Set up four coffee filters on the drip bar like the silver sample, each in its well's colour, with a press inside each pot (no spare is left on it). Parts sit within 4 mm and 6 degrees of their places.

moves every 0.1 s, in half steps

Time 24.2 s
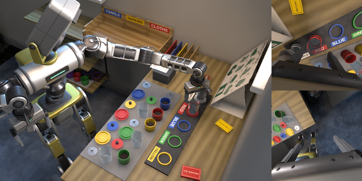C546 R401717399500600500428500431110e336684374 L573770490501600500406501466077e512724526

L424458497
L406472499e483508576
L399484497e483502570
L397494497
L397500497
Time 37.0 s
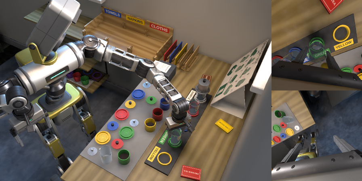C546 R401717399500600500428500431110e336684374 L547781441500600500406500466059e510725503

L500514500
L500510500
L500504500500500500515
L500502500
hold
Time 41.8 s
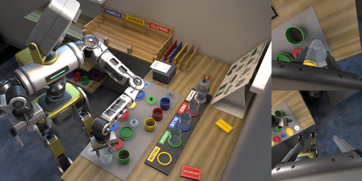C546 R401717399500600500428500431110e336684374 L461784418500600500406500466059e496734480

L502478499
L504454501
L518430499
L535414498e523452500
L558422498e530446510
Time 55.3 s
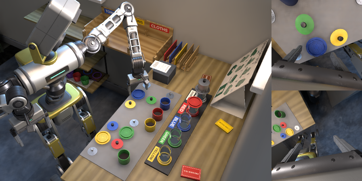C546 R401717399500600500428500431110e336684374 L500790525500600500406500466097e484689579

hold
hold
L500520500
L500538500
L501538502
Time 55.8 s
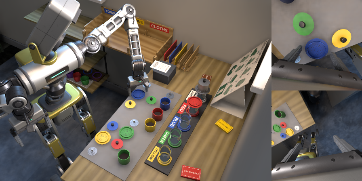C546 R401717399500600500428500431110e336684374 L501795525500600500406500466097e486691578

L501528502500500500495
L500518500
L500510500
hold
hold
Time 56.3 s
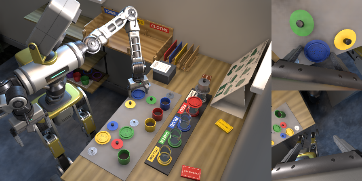C546 R401717399500600500428500431110e336684374 L501799525500600500406500466097e488694576

hold
L500500500500500500483
hold
hold
L502496499
L505480494500500500494
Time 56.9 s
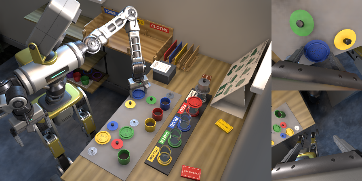C546 R401717399500600500428500431110e336684374 L501798525500600500406500466081e488694576

L511462486
L532454468
L555454446
L568458432
L572464427
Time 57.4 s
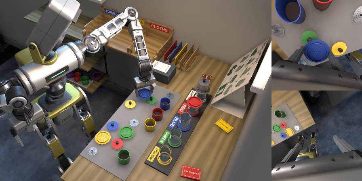C546 R401717399500600500428500431110e336684374 L512787515500600500406500466081e491697574

L573466424
L575468423
L575468423
L575468423
L576468425e542532423
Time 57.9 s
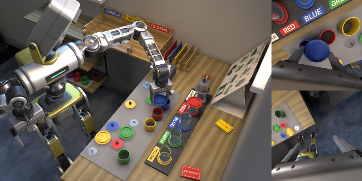C546 R401717399500600500428500431110e336684374 L532778494499600500406499466081e504710559

L574468426e538524418
L575470423e535516413
L575474423e530516404
L576476425e524512397
L571484429e517504395
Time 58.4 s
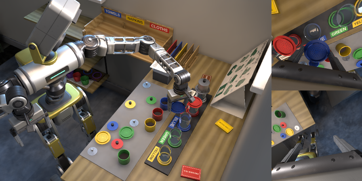C546 R401717399500600500428500431110e336684374 L553770473499600500406499466081e513714533

L555498446e509500416
L536510466
L519516486
L505516496
hold
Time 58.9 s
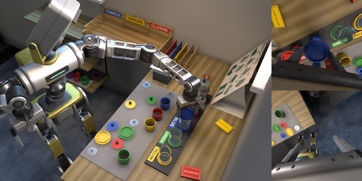C546 R401717399500600500428500431110e336684374 L562771465500600500406500466081e514715519

L500504500
hold
hold
L501512502
L499524502
L499526502
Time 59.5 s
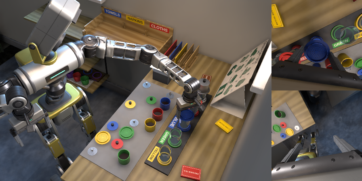C546 R401717399500600500428500431110e336684374 L562775465500600500406500466081e514716519

L500522500
L500512500
L500506500500500500513
hold
hold
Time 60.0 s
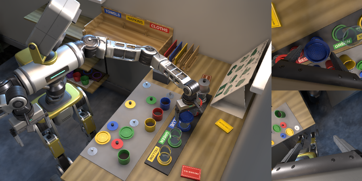C546 R401717399500600500428500431110e336684374 L562778465500600500406500466094e514718519

hold
L500498500
L500482500
L496464499
L476460497500500500503
L455468495
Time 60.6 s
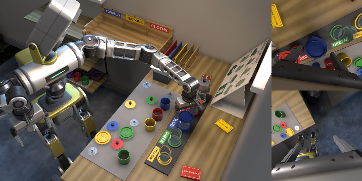C546 R401717399500600500428500431110e336684374 L559772465500600500406500466097e514716521

L427482492500502500500
L403496491
L395508489501504502500e496502537
L392516488501504502500
L394520486
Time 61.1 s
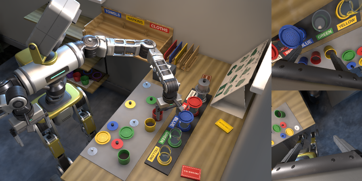C546 R400717399500600500428500431110e337684374 L535771462500600500405500469097e513716531

L394522488500502500500
L394524488501504502500
L394526488501504502500
L396528487501504502500
L397532489
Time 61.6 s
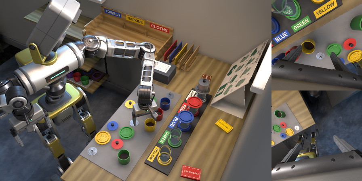C546 R401717399500600500428500431110e337684374 L506778458500600501404501471097e512721530

L399534490498502501500
L407536490498502501500e493526471
L431536491
L459534495
L481526499
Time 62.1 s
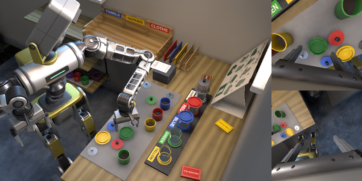C546 R401717399500600500428500431110e336684374 L485787456500600500404500472097e510729523

L496518499
hold
hold
hold
L500520500
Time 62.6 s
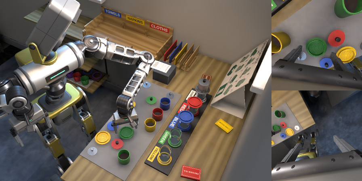C546 R401717399500600500428500431110e336684374 L484790456500600500404500473097e510730523

L500538500
L498538501500502500500
L500528500500502500495
L500518500500500500500
L500510500
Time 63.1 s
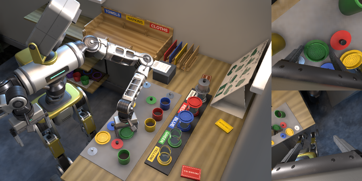C546 R401717399500600500428500431110e336684374 L484798456500600500404500473092e508733523

L500504500
hold
L500500500500500500483
hold
hold
hold
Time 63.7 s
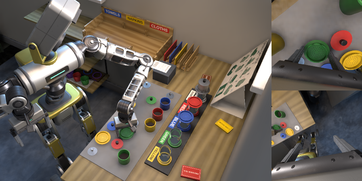C546 R401717399500600500428500431110e336684374 L484799456500600500404500473080e508733523

L502496499
L504480499
L512462499
L535448492
L562440484
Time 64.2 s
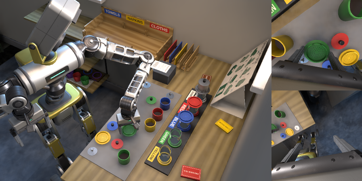C546 R400717399500600500428500431110e336684374 L490789455500600500404500473080e510730524

L577444479
L586450479
L591456477
L593460477e509472481
L593464475e508474477
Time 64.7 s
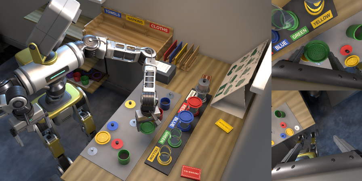C546 R401717399500600500428500431110e336684374 L514777449499600500404499473080e513722521

L595466474e505478469
L595470476
L595472476
L593476477
L585484477
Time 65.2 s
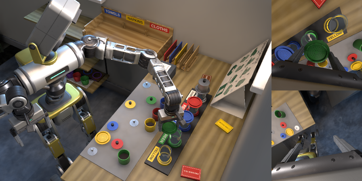C546 R401717399500600500428500431110e336684374 L540769442499600500404499473080e513717511

L562500484
L535514492
L516516497
L504514499
L500510500
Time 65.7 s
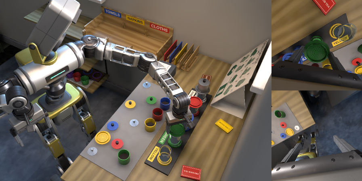C546 R401717399500600500428500431110e336684374 L547772441500600500404500473080e512717504

hold
hold
hold
L500512500
L500524500
L500526500
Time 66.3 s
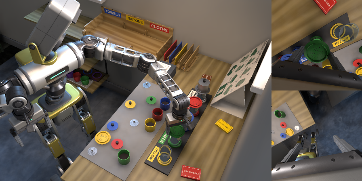C546 R401717399500600500428500431110e336684374 L546775441500600500404500473080e512718504

L500522500
L500514500
L500506500500500500514
hold
hold
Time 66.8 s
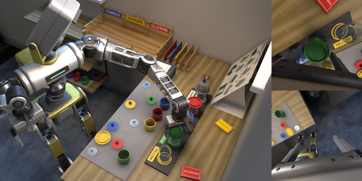C546 R401717399500600500428500431110e336684374 L547778441500600500404500473094e512719504

hold
L500498500
L498482501
L494464500500500500503
L476460503
L452468506
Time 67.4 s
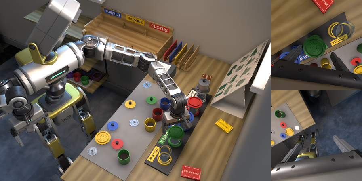C546 R401717399500600500428500431110e336684374 L543771441500600500404500473097e512717506

L421482509e508496539
L400494509
L390504510
L389512512
L391516511
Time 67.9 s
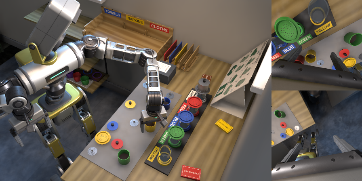C546 R401717399500600500428500431110e336684374 L515771443500600500404500473097e513719515

L390518510
L390520510
L390522510
L390522510e492520481
L393524511e490520474
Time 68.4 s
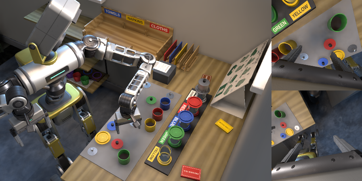C546 R401717399500600500428500431110e336684374 L485777446500600500404500473097e511725514

L393526511
L395526510
L397530510
L402534508
L425534508
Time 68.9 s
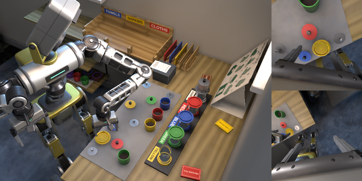C546 R400717399500600500428500431110e336684374 L457785448500600500404500473097e506734503

L454530505
L478524502
L494518500
L500510500
hold
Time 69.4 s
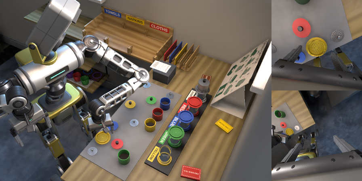C546 R401717399500600500428500431110e336684374 L453790449500600500404500473097e503739501

hold
hold
L500520500
L500538500
L502538501
L502528499500500500495
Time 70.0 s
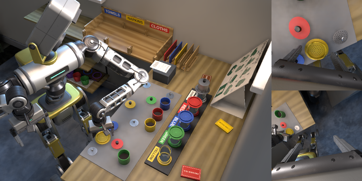C546 R401717399500600500428500431110e336684374 L453796449500600500404500473097e502741502

L500518500
L498508501
L500504500
hold
L500500500
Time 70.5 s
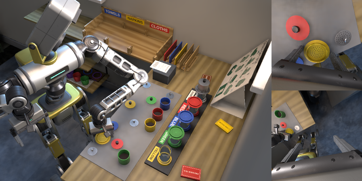C546 R401717399500600500428500431110e336684374 L453799449500600500404500473092e501742503

L500500500500500500483
hold
hold
hold
L500496500
L506480498
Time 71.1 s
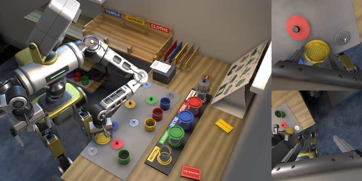C546 R401717399500600500428500431110e336684374 L453798449500600500404500473080e501742503

L517462493
L542448481
L567444472e528454502
L583450463
L592456460
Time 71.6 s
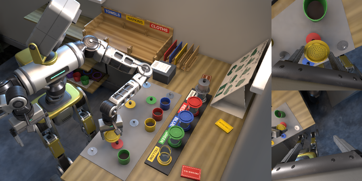C546 R401717399500600500428500431110e336684374 L469784442499600500404500473080e507733503

L596460459
L596466459
L596470457
L596470459
L598470458
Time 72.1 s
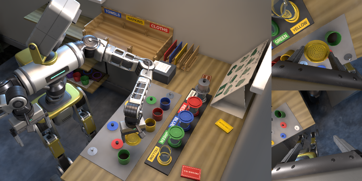C546 R401717399500600500428500431110e337684374 L496775431499600500404499473080e510725502

L598472457
L598474457
L598478458e494466460
L598482458
L592488460
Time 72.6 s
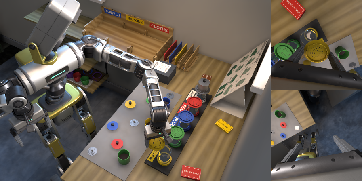C546 R401717399500600500428500431110e336684374 L523769420499600500404499473080e508717492

L568502469
L542512481
L520516490
L507516496
hold
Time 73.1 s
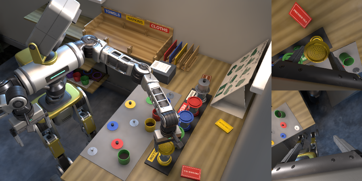C546 R401717399500600500428500431110e336684374 L531772416500600500404500473080e504715483

hold
hold
hold
L500514500
L500526500
L500526500
